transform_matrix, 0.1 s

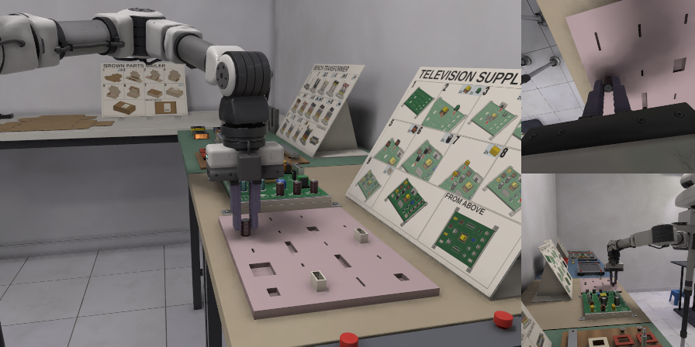R 642 21 35, 0 0 -100, 98 21 0, 15. Base. Camera 659 -623 279, 1 97 -25, 100 -1 0
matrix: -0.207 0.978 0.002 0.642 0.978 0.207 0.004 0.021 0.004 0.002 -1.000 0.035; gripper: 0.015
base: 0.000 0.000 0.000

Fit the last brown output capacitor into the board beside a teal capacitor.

gripper: 0.000
